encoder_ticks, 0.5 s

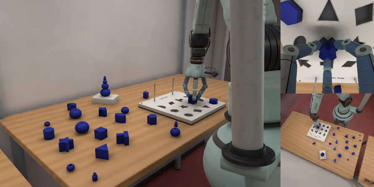R joints 40 27 120 11 28 -111, 303 -270 55, 0 0 -100, 47 88 0, 30, tips 0 -21 146, 20 12 146, -20 12 146. Torso joints 276. Base. Camera -219 616 365, 67 -69 -29, -72 -70 0
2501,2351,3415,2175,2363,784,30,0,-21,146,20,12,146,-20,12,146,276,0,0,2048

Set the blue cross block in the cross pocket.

2499,2376,3414,2184,2338,776,15,0,-14,143,10,8,142,-10,5,141,276,0,0,2048
